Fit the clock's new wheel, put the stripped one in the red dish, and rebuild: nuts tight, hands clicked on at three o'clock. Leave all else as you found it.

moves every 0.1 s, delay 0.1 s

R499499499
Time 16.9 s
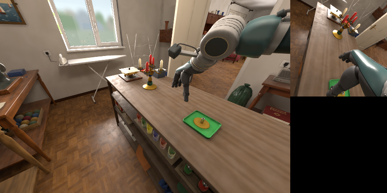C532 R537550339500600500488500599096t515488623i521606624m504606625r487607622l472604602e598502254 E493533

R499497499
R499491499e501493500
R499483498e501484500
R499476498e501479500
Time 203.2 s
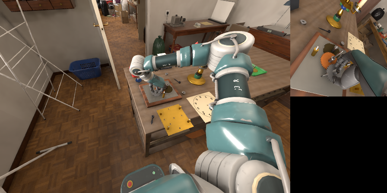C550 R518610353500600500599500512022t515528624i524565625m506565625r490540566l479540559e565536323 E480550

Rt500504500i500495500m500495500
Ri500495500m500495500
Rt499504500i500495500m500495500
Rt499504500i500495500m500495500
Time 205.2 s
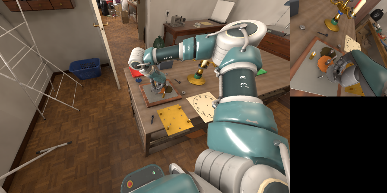C550 R518599353500600500599500512007t515534624i524557625m506556625r490541557l478541552e565527321 E480550

R499478499m500495498r500502499e498482494
R499478499
R499483498
R500492498
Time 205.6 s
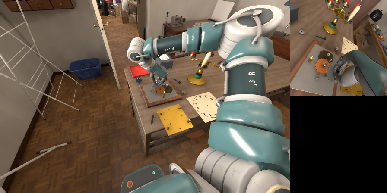C550 R517590353500600501599500512007t515534624i524557625m506556625r490543556l478542551e565521318 E480550

hold
R499499499
hold
R498492502500497500500
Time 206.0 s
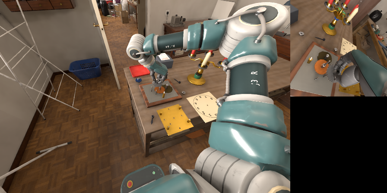C550 R518589353500600500599500512007t515534624i524557625m506556625r490543555l478542551e565521318 E480550

R497481508500491500500
R493480520500486500500
R488491536500484500500
R485506547500483499500
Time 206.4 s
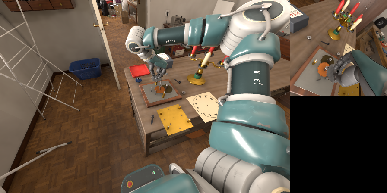C550 R515583363500600500596500529007t515534624i524557625m506556625r490543555l478542551e562519319 E480550

R485516549500483499500e479511511
R486523546501483500500e482513510
R487528542501482501500e483517511
R489534538501482500500
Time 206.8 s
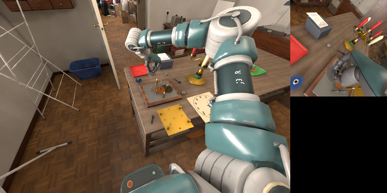C550 R510591380501600499587500549007t515534624i524557625m506556625r490543555l478542551e556523322 E480550

R490540532501483500500
R492539524501485500500
R495532516501489500500
R497522508501494501500
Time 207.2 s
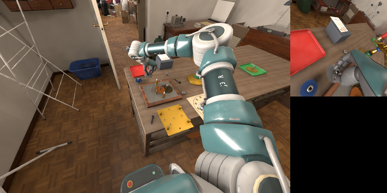C550 R506606393501600499573500568007t515534624i524557625m506556625r490543555l478542551e550532326 E480550

R498515502
R499510500
R500508499
R500507498
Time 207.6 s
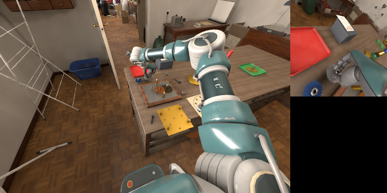C550 R506613395500600500571500570007t515534624i524557625m506556625r490543555l478542551e549536327 E480550

R500506498
R499504498
hold
Rt500505499i500498500m500498499
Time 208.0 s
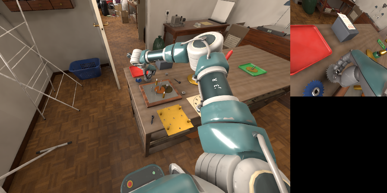C550 R506615395500600500571500570007t515534624i524557625m506556625r490543555l478542551e549538327 E480550

R500500499t500501500i500501500m500501500
Rt500499500
Rt500499500i500502500m500502500
Rt500498500i500502500m500502500
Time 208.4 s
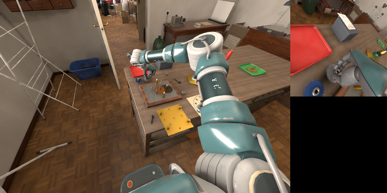C550 R506615395500600500571500570011t515532624i524558625m506558625r490543555l478542551e549538327 E480550

Rt500497500i500503500m500503500
Rt500492500i500509500m500510500r500498504l500499503
Ri500509500m500511500
Ri500507500r500498507l501498506
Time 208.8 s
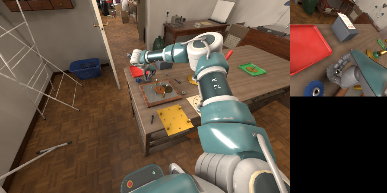C550 R506616395500600500571500570026t515526624i524566625m506567625r490541559l478541553e549538327 E480550

Rl500499504
Rl500500502
Rr500500502l500500502
R500496499r500500502l501499502
R500492499r500500502l501499502
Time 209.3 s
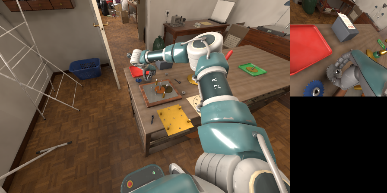C550 R506615395500600500571500570031t515524624i524569625m506570625r490541564l478539558e549537327 E480550

R499488498r500500502
R499487498l500500501
R499490499
hold
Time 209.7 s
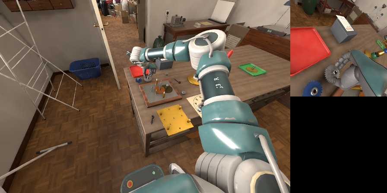C550 R506612395500600500571500570031t515524624i524569625m506570625r490540566l479539559e550536327 E480550

hold
hold
R505487489500488500500t501503500i500499500m500499500
R511475478500477500500t501507499i499497500m500497499r500500498l500501498
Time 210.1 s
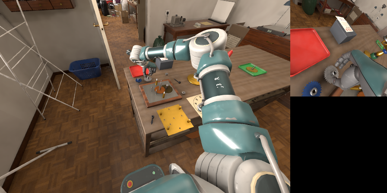C550 R506611395500600500571500570031t515524624i524569625m506570625r490540566l479539560e550535327 E480550

R518468469500470500500t500501500i500499500m500499500r500499500l501500500
R520470464500468500500t500498500i500501500
R520472461500467500500r500500501l500500501e565500468
R520474461500467500500i500501500e563510465
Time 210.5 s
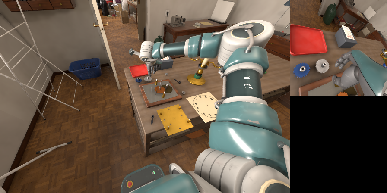C550 R512599384501600500538500592027t515527624i524568625m506569625r490540566l479539559e571528318 E480550

R521477461500467500500e559514461
R521481461499468500500
R517494468499472500500
R511505479500478500500
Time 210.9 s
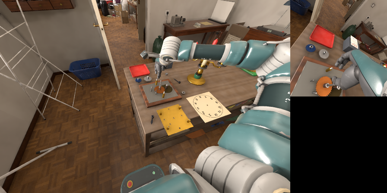C550 R521590368501600500491500600029t515525624i524569625m506569625r490540566l478539560e596533302 E480550

R505508490500487500500
R500503496
hold
hold
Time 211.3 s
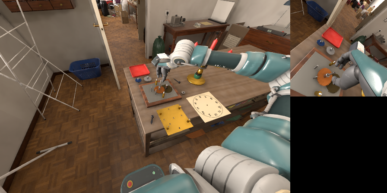C550 R524591362501600500470500595029t515525624i524569625m506569625r490540566l478539560e603538296 E480550

R500511499
R500523499
R500529499499500500500
R499527499
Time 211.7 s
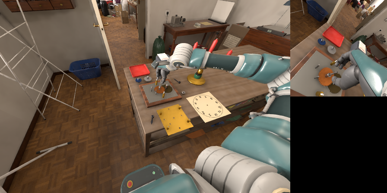C550 R524596362501600500471500596029t515525624i524569625m506569625r490540566l478539560e603540297 E480550

R499523498
R499518498
R499514498
R499512499
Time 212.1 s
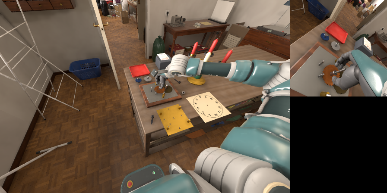C550 R524606362501600499471501596029t515525624i524569625m506569625r490540566l478539560e602542298 E480550

R500507499
hold
hold
Rt500502500i500498500m500497500
